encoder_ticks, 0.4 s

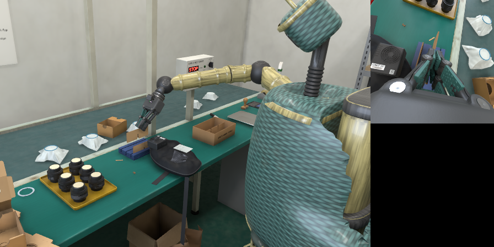R joints 99 30 77 93 129 50 -50, 775 103 887, -9 67 -74, 99 12 0, 2. Torso joints 508. Base. Camera -348 876 1462, 67 -63 -38, -67 -74 4
3177,2389,2927,3102,3518,2612,1484,2,508,0,0,2048

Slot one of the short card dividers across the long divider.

3284,2448,2866,3199,3473,2525,1683,0,509,0,0,2048
